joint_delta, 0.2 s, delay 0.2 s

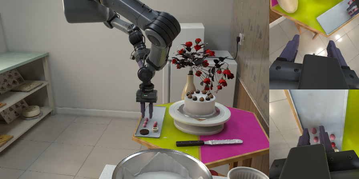R joints 59 34 -117 107 -56 -38 84, 253 -168 32, -1 -4 -100, 97 -26 1, 26. L joints 6 60 -52 132 -30 -35 49, 299 110 183, 32 -53 -78, -85 -52 0, 70. Torso joints 643. Base. Camera 150 -1261 553, 4 94 -33, 100 -5 -3

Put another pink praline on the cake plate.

R488496497477523503476496 B500500500
